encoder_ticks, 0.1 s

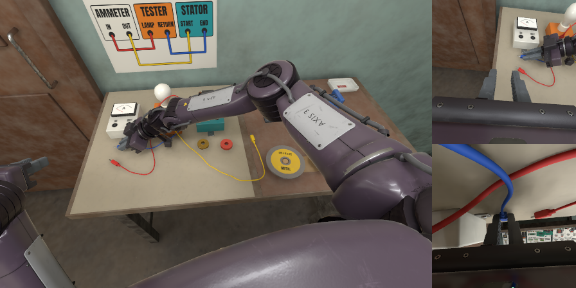R joints 82 7 -123 60 -2 15 -91, 628 133 17, 27 75 -61, -94 34 0, 11. L joints 8 -1 5 136 68 -105 99, 484 271 206, 74 -20 -64, -26 -97 1, 24. Torso joints 759. Base. Head -21 54. Camera 124 -25 598, 54 -21 -81, -36 -93 0
2978,2132,650,2728,2020,2223,1017,11,2138,2032,2101,3597,2820,856,3171,24,759,0,0,2048,1807,2663

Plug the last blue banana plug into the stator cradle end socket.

2982,2135,650,2734,2018,2222,1018,0,2138,2032,2101,3597,2820,856,3171,24,759,0,0,2048,1808,2663
